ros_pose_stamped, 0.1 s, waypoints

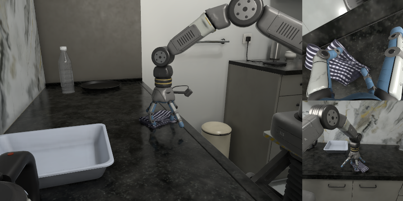R 410 -274 836, 0 0 -100, 93 37 0, 66, tips 0 -40 124, 96 0 108, 0 39 123, -95 0 110. Camera 636 452 1134, -23 -93 -28, -97 25 -1
pose: {position: {x: 0.4103, y: -0.2742, z: 0.8360}, orientation: {x: -0.562, y: -0.827, z: 0.001, w: 0.000}}
gripper: {position: 0.0658}
thumb: {thumb_x: 0.0000, thumb_y: -0.0400, thumb_z: 0.1237}
index: {index_x: 0.0961, index_y: 0.0000, index_z: 0.1084}
middle: {middle_x: 0.0000, middle_y: 0.0392, middle_z: 0.1232}
ring: {ring_x: -0.0951, ring_y: 0.0000, ring_z: 0.1096}

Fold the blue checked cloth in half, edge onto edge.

pose: {position: {x: 0.3955, y: -0.2561, z: 0.8352}, orientation: {x: -0.796, y: -0.605, z: 0.002, w: -0.001}}
gripper: {position: 0.0668}
thumb: {thumb_x: 0.0000, thumb_y: -0.0397, thumb_z: 0.1231}
index: {index_x: 0.0967, index_y: 0.0000, index_z: 0.1089}
middle: {middle_x: 0.0000, middle_y: 0.0399, middle_z: 0.1232}
ring: {ring_x: -0.0968, ring_y: 0.0000, ring_z: 0.1080}
